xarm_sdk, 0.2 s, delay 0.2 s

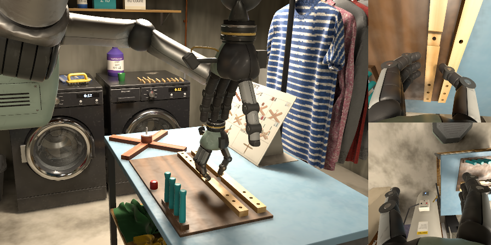R 415 -338 378, 0 0 -100, 0 100 0, 126, tips 0 -75 145, 23 74 147, 0 74 147, -23 74 147. L 608 107 66, -1 1 -100, 100 1 -1, 36, tips 0 28 145, 23 -26 146, 0 -26 147, -23 -26 147. Base. Camera 82 -922 580, 36 89 -29, 93 -37 2
right.set_servo_cartesian([415.0, -338.3, 378.3, 179.9, -0.1, 180.0])
right.set_gripper_position(850)
right.move_thumb(0.0, -75.3, 145.1)
right.move_index(23.0, 73.6, 146.7)
right.move_middle(0.0, 73.6, 146.7)
right.move_ring(-23.0, 73.6, 146.7)
left.set_servo_cartesian([608.0, 107.4, 66.2, -179.4, -0.5, 90.7])
left.set_gripper_position(241)
left.move_thumb(0.0, 27.6, 145.0)
left.move_index(23.0, -25.7, 146.4)
left.move_middle(0.0, -25.9, 146.7)
left.move_ring(-23.0, -26.0, 146.7)
base.move(0.0, 0.0, 0.0)

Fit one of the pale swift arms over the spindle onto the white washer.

right.set_servo_cartesian([414.9, -337.5, 378.6, 180.0, -0.1, 180.0])
left.set_servo_cartesian([609.6, 101.2, 65.4, -179.9, -0.7, 90.2])
left.set_gripper_position(247)
left.move_thumb(0.0, 28.5, 145.3)
left.move_index(23.0, -26.1, 146.5)
left.move_middle(0.0, -26.3, 146.8)
left.move_ring(-23.0, -26.3, 146.9)
base.move(0.0, -0.1, 0.0)
